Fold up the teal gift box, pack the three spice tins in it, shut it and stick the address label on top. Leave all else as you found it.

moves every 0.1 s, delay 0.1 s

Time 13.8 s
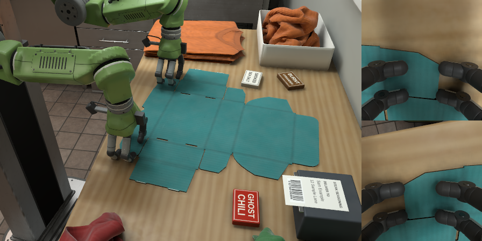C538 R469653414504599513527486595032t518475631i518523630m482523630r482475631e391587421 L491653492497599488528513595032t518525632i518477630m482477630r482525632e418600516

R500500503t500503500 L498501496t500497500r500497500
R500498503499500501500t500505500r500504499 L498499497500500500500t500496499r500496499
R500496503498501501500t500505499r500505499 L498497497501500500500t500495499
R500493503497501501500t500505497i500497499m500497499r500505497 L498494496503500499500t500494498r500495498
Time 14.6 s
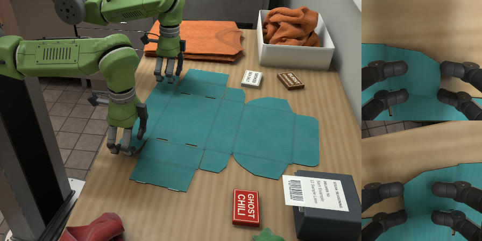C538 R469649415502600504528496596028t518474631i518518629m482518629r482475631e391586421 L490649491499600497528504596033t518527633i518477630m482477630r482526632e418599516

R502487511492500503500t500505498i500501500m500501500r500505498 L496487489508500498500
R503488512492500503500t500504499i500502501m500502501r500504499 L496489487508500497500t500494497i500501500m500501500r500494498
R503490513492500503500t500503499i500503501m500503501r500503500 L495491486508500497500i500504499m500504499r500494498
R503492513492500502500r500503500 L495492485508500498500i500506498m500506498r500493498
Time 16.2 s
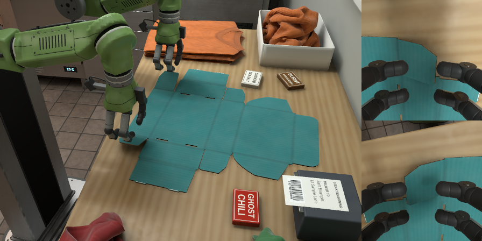C538 R469639415503600509527490596030t518477630i518523630m482523630r482477630e391584421 L490639491497600491528510596029t518523630i518478631m482478631r482522630e420595515

hold
hold
hold
L498499500
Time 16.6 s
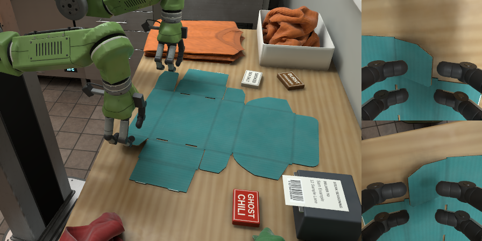C538 R469640414504599513527486595030t518477630i518523630m482523630r482477630e391584421 L491640492496599487527514595030t518523631i518477631m482477631r482522630e420595516

hold
hold
R499500499
hold
hold
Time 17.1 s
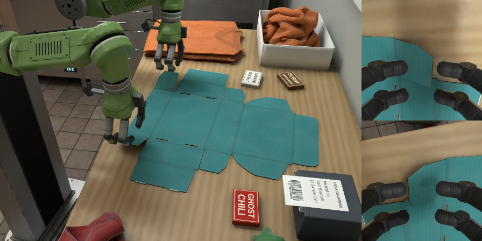C538 R469640414504599513527486595030t518477630i518523630m482523630r482477630e391584421 L491640492496599487527514595030t518523631i518477631m482477631r482522630e420595516

hold
R498511499502499499500e499499500 L499511501497500501500r500501500e498499501
R498522497505499499500 L499523500495499501500
R498527499505500499500 L498527498495499501500
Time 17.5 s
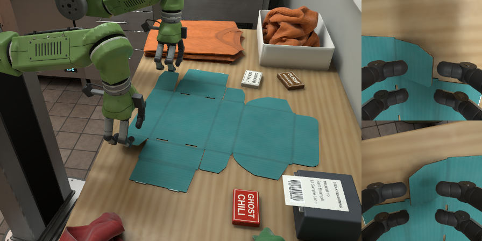C538 R469642413505599514527485595030t518477630i518523630m482523630r482477630e390584421 L491642492496599486527515595030t518523631i518477631m482477631r482523630e419595516

R500522503504500499500 L497522495496500501500
R502513510502500499500 L496512489
R504504515 L494504484
R504495516496500500500 L494496484503500498500
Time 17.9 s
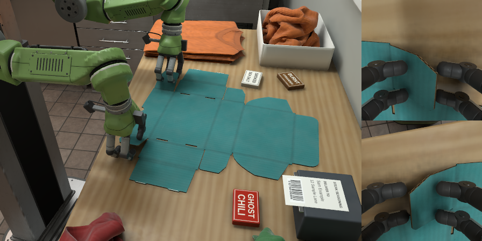C538 R469651415505598520527479594030t518477630i518523630m482523630r482477630e391587421 L490651490494598480527521594030t518523631i518477631m482477631r482523631e418598516

R502491513493500501500 L495491488506500497500
R502489512495500501500 L496489489506500498500
R503489513498500501500 L495489487
R503490514 L495490486
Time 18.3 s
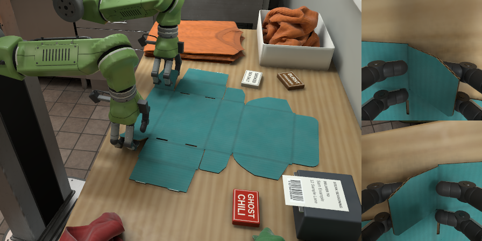C538 R470648420504599514527486595030t518477630i518523630m482523630r482477631e391586421 L488648484496599486527514595030t518523631i518477631m482477631r482524631e418597516

R504490514 L495491486r500499500
R503492514 L495492486
R503492515 L495492486
R503494516 L494493485
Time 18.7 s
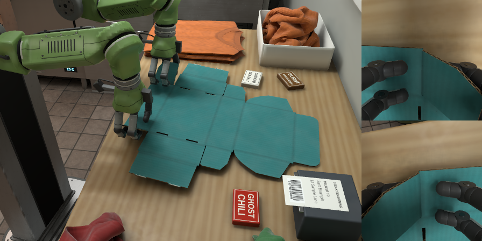C538 R472645426504599513527486595030t518477630i518523630m482523630r482476631e393584421 L487645478496599487527513595030t518523631i518477631m482477631r482524631e419595515

R504496517501500500500 L494496484498500500500
R505495518506500498500t500501500r500503499 L494496482494500502500r500496499
R506495520512500496500t500504499r500504499 L494496480489500504500t500496499
R505500519515500495500t500499499i500497499m500497499r500506497 L494500481485500504500t500501499i500503499m500503499r500493497
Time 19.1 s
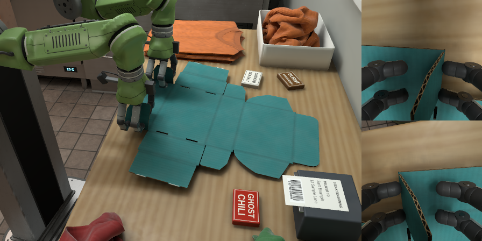C538 R473643432504599515526484595037t518470633i518523630m482523630r482472632e394583422 L485643473496599485527516595037t518530633i518477631m482477631r482528632e419595514

R503508512514500496500t500502499i500500501m500500501r500502499 L495507488485500504500t500498499i500500499m500500499r500497499
R501512508513500496500r500501500 L496512493486500504500i500499500m500499500
R501513506512500496500i500502501m500502501 L497514495488500503500
R500515505508500497500i500501500m500501500r500500501 L498515496493500502500t500499500
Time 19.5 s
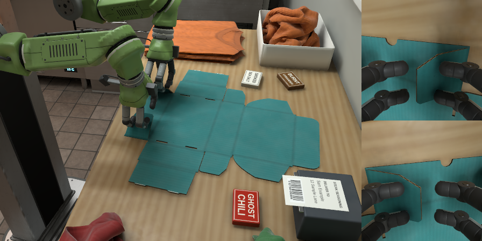C538 R475645438509593534525464590031t518475631i518522631m482522631r482477630e393585421 L483645466490593465525536590030t518524631i518478630m482478630r482522630e418596515

R500512503502500499500 L499511497
R498493497496500501500 L500493503504500498500r500501501
R496471490491500503500t500500501r500499500 L502472511509499497500r500502501
R494459480490501503500 L506459519510500497500e506487498
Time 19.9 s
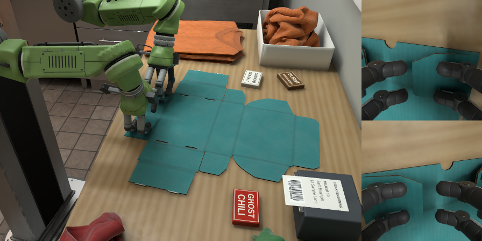C538 R476648439511592539524460588030t518477630i518523631m482523631r482478631e392587421 L483648465489592461525540588030t518523630i518477631m482477631r482522630e418597515

R496459474491500503500e505485499 L511458524509500497500r500501500e512488496
R511470470491500503500 L525470519509500497500e526489492
R529484470491500503500 L540484510509500498500e539490487
R542495472491500503500 L551495501509500498500
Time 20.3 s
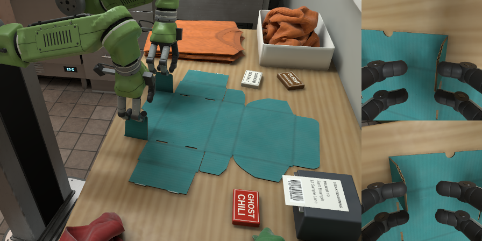C538 R476633429508596526526473593030t518477631i518523631m482523631r482477631e395581421 L488633473493596473526527593030t518523631i518477631m482477631r482523631e422592514

R546503475491500503500 L553503496509500498500
R545513479490500502500 L549514493510500497500
R539522484490500502500 L542522492510500496500
R530526490491500502500 L530526493509500496500
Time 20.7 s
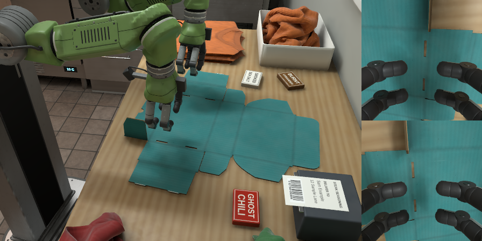C538 R494634419503599514527485595030t518477631i518523631m482523631r482477631e415579419 L509634473495599486527515595030t518523631i518477631m482477631r482523631e441589507

R521524494492500501500 L520524494507500496500
R510516497 L510516497504500497500
hold
R499500500499500499500
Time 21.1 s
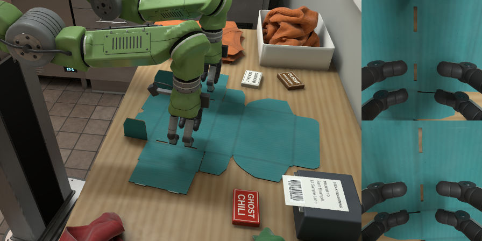C538 R504643415500600504527496596030t518477631i518523631m482523631r482477631e426579419 L520644471498600496527504596030t518523631i518477631m482477631r482523631e449590502

hold
hold
R499507499 L499507498
R500514498500501499500 L500513496501500500500
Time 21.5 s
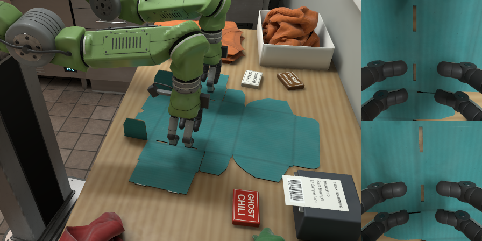C538 R504644415501600503527497596030t518477631i518523631m482523631r482477631e426580419 L519644471499600496527504596030t518523631i518477631m482477631r482523631e449590502

R500517497 L499516496
R499516497 L499515497
R498516498 L498516498
R498515498 L499514498
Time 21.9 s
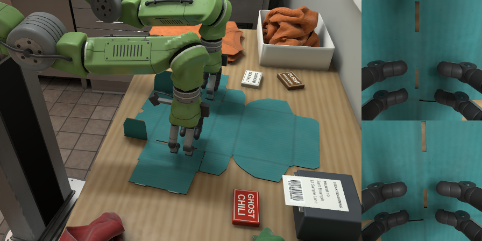C538 R504650414501600504528496596030t518477631i518523631m482523631r482477631e426582418 L520650470499600497527503596030t518523631i518477631m482477631r482523631e449592502

R499508498 L499508498
R499503498 L499503498
R498502496 L498503496
R498502493t500498501r500499501 L497503492
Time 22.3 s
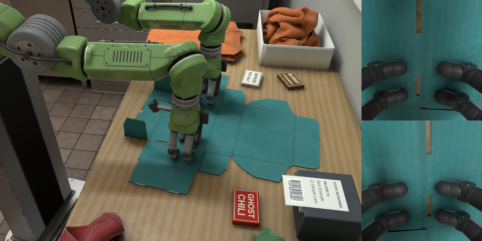C538 R504653413502600503527496596029t518478630i518523631m482523631r482477630e426583418 L520653469499600497527503596030t518523630i518477631m482477631r482523630e449592501

R497502490 L496503489r500500501
R496502488t500497501 L495503487
R495502487 L495502487
R496502489t500497502r500498502 L495502488
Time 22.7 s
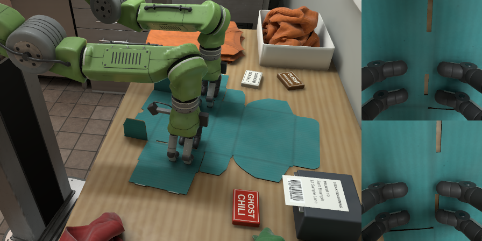C538 R503653410502600503528496596029t518478630i518523631m482523631r482478630e426583417 L519653466499600498527503596031t518523630i518477631m482477631r482523630e450592500

R497502492t500497502r500497502 L496503492t500499501
R498500495 L497500496r500499501
R498488497t500497502 L499488499
R500475496t500497502 L502476501499500501500t500500501r500499501
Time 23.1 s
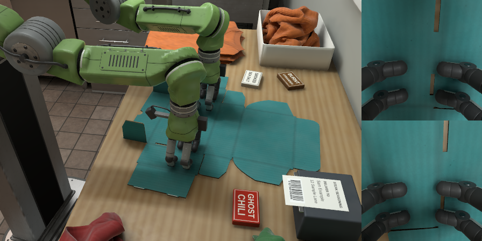C538 R503653407502600503528497596030t518477630i518523631m482523631r482478630e426583416 L518653462499600497527503596030t518523630i518477631m482477631r482524630e450592499

R509471487502500499500t500500501r500499500 L515472505497500500500
R517479476504500499500t500502499r500501499 L528479511496500501500t500501500
R524489468505500499500 L537489515495500502500r500500499
R526496467505500499500 L540496515495500502500
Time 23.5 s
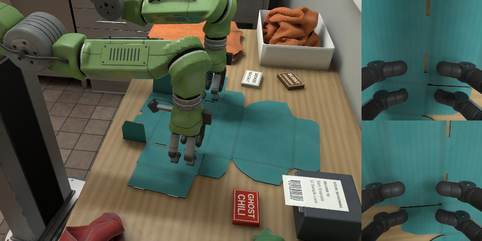C538 R506644402502600506528494596032t518476632i518523631m482523631r482476631e429579413 L524644464499600494527506596030t518523631i518477631m482477631r482523631e454588499

R522499471505500498500 L535499513495500501500
R516499477504500498500 L526499510496500500500
R507499487 L512499506
hold
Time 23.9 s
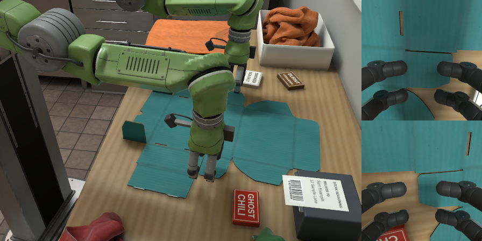C538 R516644390503599513527486595031t518477631i518523631m482523631r482476631e440574405 L539644469496599487527513595031t518523631i518477631m482477631r482523630e467582500

R497498501
hold
hold
L500500500
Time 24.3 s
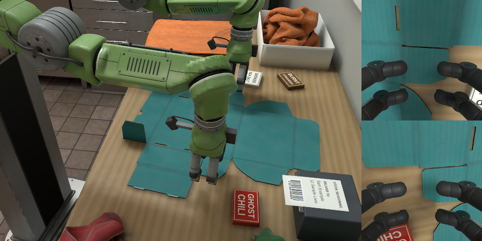C538 R516643389504599513527486595031t518477631i518523631m482523631r482476631e440573404 L539643470497599487527513595031t518523631i518477631m482477631r482523630e467581501

R501500500 L501500500
R500500501
R499500501 L499499500
hold
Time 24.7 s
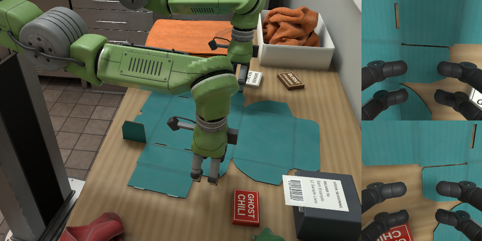C538 R517644389504599513527486595031t518477631i518523631m482523631r482476631e441573404 L540644470496599487527513595031t518523631i518477631m482477631r482523630e468581500

hold
hold
R499501501 L499501503499500496500
R498502501500499500500 L498502507498500491500
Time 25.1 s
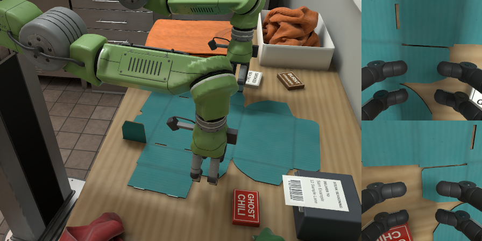C538 R517644389504599513527486595031t518477631i518523631m482523631r482476631e441573404 L540644470497599487527513595031t518523631i518477631m482477631r482523630e468581500

R498503501 L497503509497500487500
R498504501 L498503508497499485500
R498505502 L498506507497499486500
R499506502 L499509506498500488500
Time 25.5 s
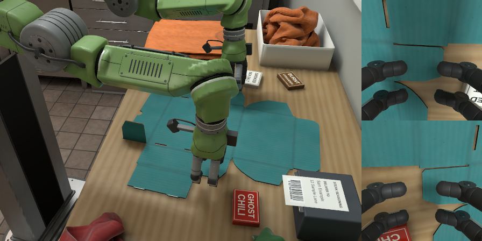C538 R517645389504599513526486595031t518477631i518523631m482523631r482476631e441574404 L540645472512598484529512595031t518523631i518477631m482477631r482523630e458589504

R500505501 L499515504499500493500
R500505501 L499518501
R500504501 L499513500
R499504501 L499506499
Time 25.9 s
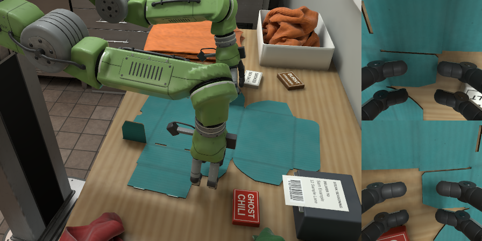C538 R517648389504599513526486595031t518477631i518523631m482523631r482476631e441575404 L540650474523596482529511595031t518523631i518477631m482477631r482523630e451594506

R499503500 L498501497
R498503501 L496501495
R499503501 L496501493
R499503501 L496501492
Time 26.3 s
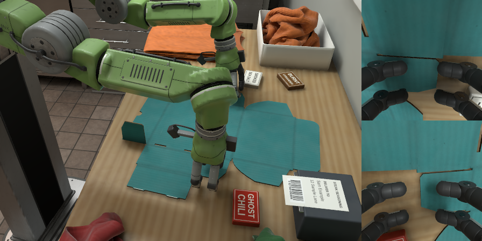C538 R517649390504599513526486595031t518477631i518523631m482523631r482476631e442575404 L540652473523596483529510595031t518524631i518477631m482477631r482523630e451594506

R499503500 L497501491t500499500
R499503500 L497501493500500502500
R499503501 L499501497501500508500
R499503501 L501502501502500514500
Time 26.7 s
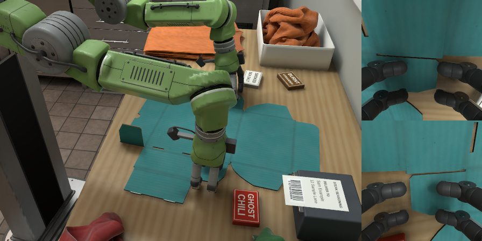C538 R517651390504599513526486595031t518477631i518523631m482523631r482476631e442575404 L539652470522596483529510595030t518523630i518477631m482477631r482523630e452594505

R499503501 L502502503502500518500e540477491
R499503501 L501502502502500518500
L500500501502500512500t500501501
hold
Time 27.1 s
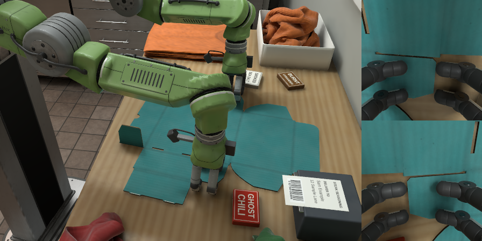C538 R517653390504599513526486595031t518477631i518523631m482523631r482476631e442576405 L539653470500599486527514595029t518522630i518477631m482477631r482523630e465586501

Lt500502501
Lr500501501
hold
hold
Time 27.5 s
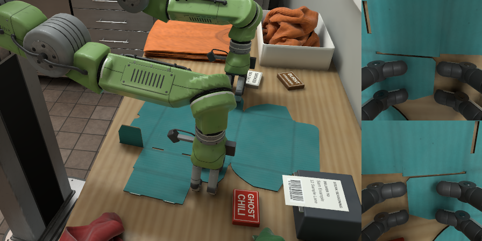C538 R517653390504599513526486595031t518477631i518523631m482523631r482476631e441577405 L539653470496599487526514596030t518523631i518477631m482477631r482523630e467584501

R499499500 L499499501
Lt500499500
hold
hold
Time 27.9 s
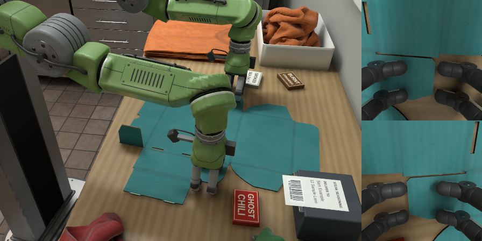C538 R517653390504599513526486595031t518477631i518523631m482523631r482476631e441576405 L539653470496599487526514595031t518523631i518477631m482477631r482523631e467584501

R497500501 L498500498500501500500
R497501501500500501500 L497501496
R498501502 L497501495
R500500503 L497500495t500501500
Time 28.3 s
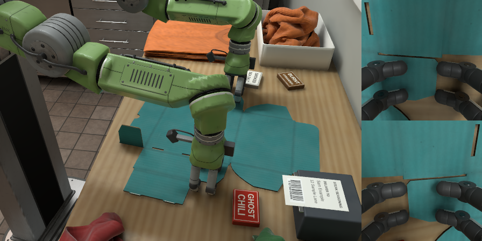C538 R516653390503599513527486595031t518477631i518523631m482523631r482476631e441577405 L539653469496599487527514595030t518523631i518477631m482477631r482523631e467584501

R500500504 L497500495
R501499505 L497500495r500499500
Lt500498499
R500499504t500503499r500503499 L498500497
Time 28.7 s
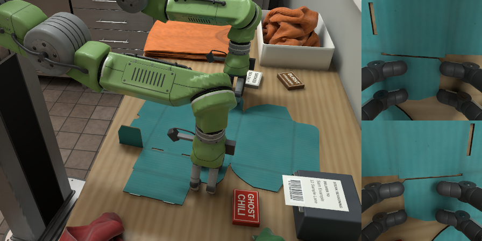C538 R517653391503599513527487595034t518474632i518523631m482523631r482474631e442576405 L538653468496599487527513595033t518526631i518477631m482477631r482526631e467583500

R500497503499500500500t500505499 L498498498500500500500t500496499r500496499
R500495503498500500500t500505498r500505499 L498495497502500499500t500495499r500495499
R500492504496500501500t500506498 L498492497503500499500t500494498
R499490505495500501500r500505499 L497490496504500498500r500494498
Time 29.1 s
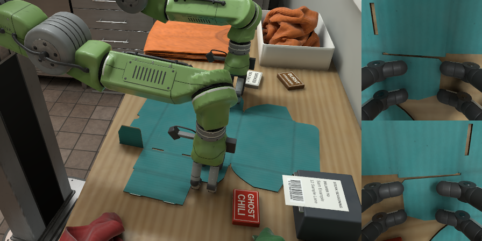C538 R517652391503599511527489596034t518474632i518523631m482523631r482474631e442576406 L539652468497599489527511596033t518526632i518477631m482477631r482526631e467583499

R500488506494500501500t500507497r500506498 L497489495506500498500t500493498r500494498
R501488507493500502500 L496488493507500498500t500493497r500493498
R502487509492500503500t500508497r500506498 L496487491508500498500t500492497
R502488511492500503500t500508497r500506498 L496487489508500498500r500493497
